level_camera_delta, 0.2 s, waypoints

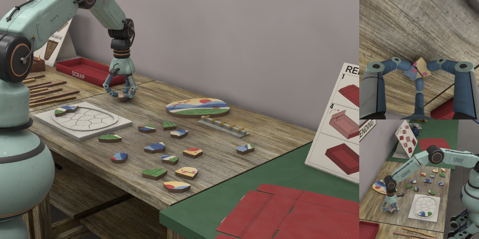R -203 643 1960, 0 100 0, -72 0 69, 37, tips 0 -27 133, 22 13 132, -23 15 133. Base. Camera 660, 0 35 94, 100 -1 0

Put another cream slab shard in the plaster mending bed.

R483459479500552501486t500507496i492496496m509494494 B500500500
